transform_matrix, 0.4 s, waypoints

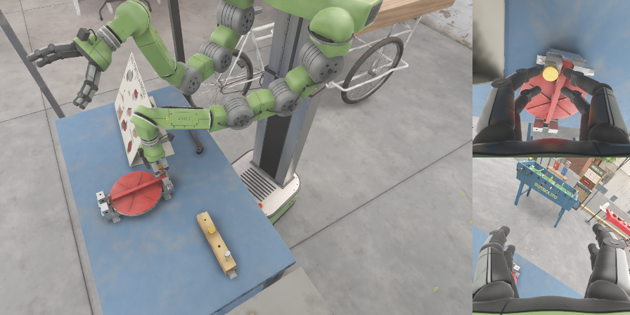R 754 -156 1318, 93 -3 -36, 15 -88 46, 126, tips 18 -74 147, 18 74 147, -18 74 147, -18 -74 147. L 618 -70 899, 7 -1 -100, 8 100 0, 34, tips 18 25 146, 18 -25 147, -18 -25 147, -18 25 147. Base. Camera 858 557 1768, -45 -41 -79, -71 70 4
right matrix: 0.325 0.147 0.934 0.754 0.479 -0.877 -0.029 -0.156 0.815 0.457 -0.356 1.318; gripper: 0.126; thumb: 0.018 -0.074 0.147; index: 0.018 0.074 0.147; middle: -0.018 0.074 0.147; ring: -0.018 -0.074 0.147
left matrix: -0.995 0.076 0.066 0.618 0.076 0.997 -0.006 -0.070 -0.066 -0.001 -0.998 0.899; gripper: 0.034; thumb: 0.018 0.025 0.146; index: 0.018 -0.025 0.147; middle: -0.018 -0.025 0.147; ring: -0.018 0.025 0.147
base: 0.000 0.000 0.000

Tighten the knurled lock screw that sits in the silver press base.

right matrix: 0.328 0.153 0.932 0.754 0.474 -0.880 -0.023 -0.156 0.817 0.449 -0.361 1.318
left matrix: -0.640 -0.767 0.041 0.609 -0.765 0.642 0.051 -0.056 -0.065 0.001 -0.998 0.899; gripper: 0.035
